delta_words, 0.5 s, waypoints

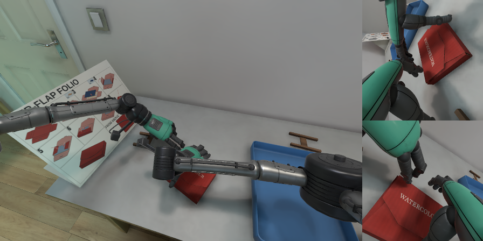R 14 515 287, 1 100 1, 61 -1 79, 96, tips 15 -32 111, 21 126 111, 4 126 112, -13 126 109, -30 122 88. L -54 501 391, 24 94 25, -86 8 51, 96, tips 15 12 123, 24 -106 124, 6 -104 126, -10 -40 66, -21 -38 60. Base. Head 4 38. Camera 1316, -1 70 72, 100 1 0

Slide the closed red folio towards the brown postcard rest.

R right 1 down 20 away 1t500510507i500493506m500493505r500491507l501492507 L left 8 up 34 near 2 tipnear 4 ccw 9 tipleft 3 close 23t500481502i500514501m500512500r500500499l500499500 B500500500
